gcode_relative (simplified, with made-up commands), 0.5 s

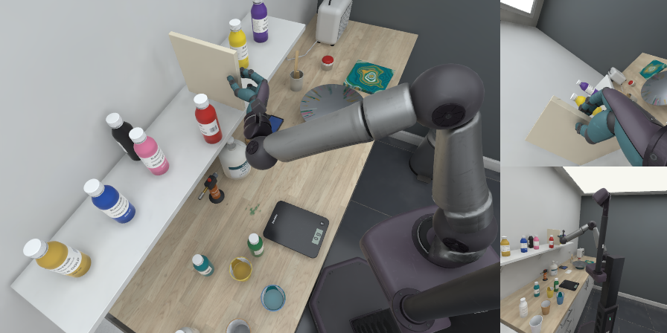R 555 379 1513, 88 48 7, 48 -88 -3, 9, tips 15 33 124, 24 57 126, 7 57 125, -10 43 56, -22 42 51. Camera -41 457 2036, 52 -6 -85, -28 -96 -10

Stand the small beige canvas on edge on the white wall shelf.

G91 G1 X3.9 Y3.4 Z-11.9 A0.0 B0.0 C0.0 S0.0
